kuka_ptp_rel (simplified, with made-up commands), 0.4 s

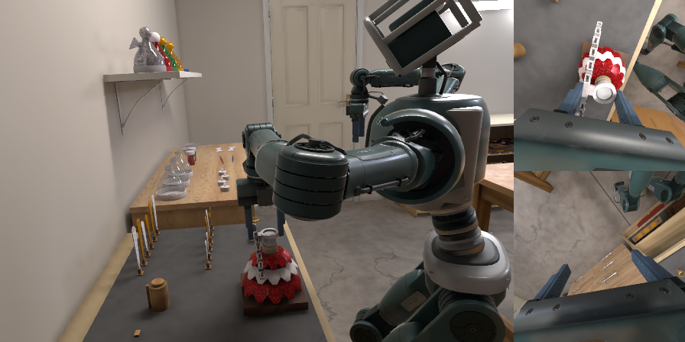R joints 42 119 -24 130 -60 91 -156, 248 -397 1068, 0 0 -100, 0 100 0, 110. L joints 112 73 -105 131 -81 90 -1, 331 275 971, -1 -2 -100, -85 -53 1, 56. Torso joints 364. Base. Camera 25 931 1306, 42 -87 -26, -90 -42 -5

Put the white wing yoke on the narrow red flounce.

L: PTP_REL {A1 -1.34, A2 0.13, A3 -0.64, A4 0.24, A5 -1.58, A6 -1.19, A7 0.05}
L: GRIP(44.4)
